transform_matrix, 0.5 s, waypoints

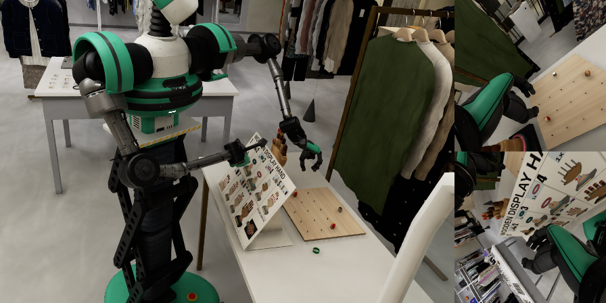R 125 291 276, -78 63 4, 25 37 -90, 28, tips 15 25 124, 21 69 125, 4 68 125, -12 69 122, -28 71 109. L 317 522 183, 3 5 -100, -56 -82 -6, 28, tips 15 -25 124, 24 -68 125, 7 -69 125, -10 -40 66, -21 -40 60. Base. Camera 909 -697 937, -57 67 -48, 72 69 10
right matrix: 0.580 0.250 -0.775 0.125 0.683 0.368 0.630 0.291 0.443 -0.895 0.043 0.276; gripper: 0.028; thumb: 0.015 0.025 0.124; index: 0.021 0.069 0.125; middle: 0.004 0.068 0.125; ring: -0.012 0.069 0.122; little: -0.028 0.071 0.109
left matrix: 0.826 -0.563 0.033 0.317 -0.564 -0.825 0.047 0.522 0.001 -0.057 -0.998 0.183; gripper: 0.028; thumb: 0.015 -0.025 0.124; index: 0.024 -0.068 0.125; middle: 0.007 -0.069 0.125; ring: -0.010 -0.040 0.066; little: -0.021 -0.040 0.060
base: 0.000 0.000 0.000

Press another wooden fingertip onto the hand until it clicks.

right matrix: 0.580 0.250 -0.776 0.125 0.684 0.369 0.630 0.290 0.443 -0.895 0.043 0.276
left matrix: 0.981 -0.191 0.018 0.492 -0.192 -0.979 0.075 0.468 0.003 -0.077 -0.997 0.080
